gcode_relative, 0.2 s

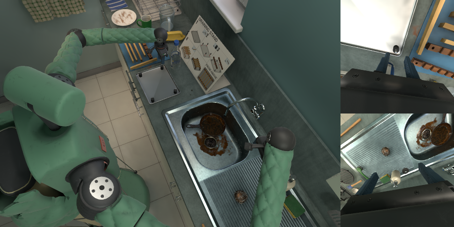R 683 -411 1220, 0 0 -100, 36 93 0, 110. L 706 469 962, 0 0 -100, 9 100 0, 40. Base. Camera 215 -485 2140, 25 42 -87, 86 -50 0

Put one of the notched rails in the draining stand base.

T1 G91 G1 X-0.1 Y-0.4 Z-0.1
T2 G91 G1 X0.5 Y22.1 Z6.1 A0.0 B0.1 C10.1 S39.8
